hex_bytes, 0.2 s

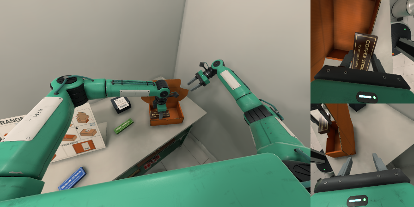R 263 498 603, -70 71 -8, -10 1 100, 62. L 30 549 392, -1 100 -1, 13 -1 -99, 54. Base. Head -9 49. Camera 673, 0 75 66, 100 0 0

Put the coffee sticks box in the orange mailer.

8008008008008008007089DD68A8487F081284C99D800800800800800
